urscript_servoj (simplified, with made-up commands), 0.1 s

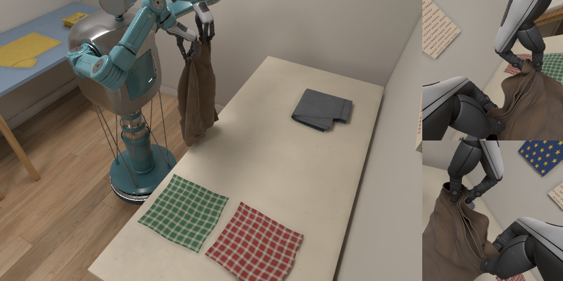R joints 112 25 -59 102 80 -101 52, 460 -59 1255, 0 1 -100, 92 39 0, 0, tips 16 36 125, 21 52 126, 3 49 125. L joints 122 28 -70 100 89 -94 52, 460 66 1272, 0 0 -100, -93 38 0, 0, tips 17 -36 125, 22 -52 126, 3 -50 125. Torso joints 310. Base. Camera 1067 -932 1852, -35 61 -71, 86 50 0
right: servoj([1.9485, 0.4336, -1.0339, 1.7865, 1.4005, -1.7678, 0.9127])
right: rq_move(255)
right: set_thumb([0.016, 0.036, 0.125])
right: set_index([0.021, 0.052, 0.126])
right: set_middle([0.003, 0.049, 0.125])
left: servoj([2.1349, 0.4965, -1.2252, 1.7461, 1.5466, -1.6404, 0.9105])
left: rq_move(255)
left: set_thumb([0.017, -0.036, 0.125])
left: set_index([0.022, -0.052, 0.126])
left: set_middle([0.003, -0.050, 0.125])
set_torso([0.310])
set_base([0.000, 0.000, 0.0000])

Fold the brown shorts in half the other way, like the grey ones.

right: servoj([1.9727, 0.4500, -1.0648, 1.7998, 1.4298, -1.7577, 0.9432])
right: set_thumb([0.019, 0.070, 0.109])
right: set_index([0.019, 0.030, 0.115])
right: set_middle([0.005, 0.040, 0.119])
left: servoj([2.1392, 0.5012, -1.2240, 1.7613, 1.5560, -1.6535, 0.9287])
left: set_thumb([0.019, -0.069, 0.110])
left: set_index([0.018, -0.028, 0.115])
left: set_middle([0.005, -0.041, 0.119])
set_torso([0.311])
